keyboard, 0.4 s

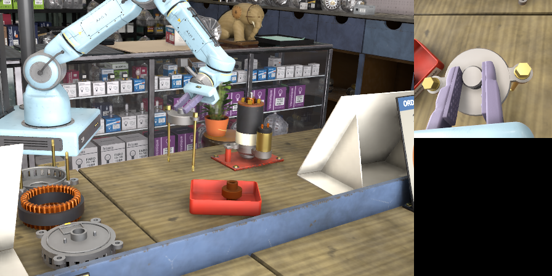R -65 337 1394, -57 50 -65, -75 -1 66, 23. Base. Camera 527, 1 29 96, 100 -3 0

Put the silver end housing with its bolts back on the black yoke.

> d29 r19 w39 q15 x23
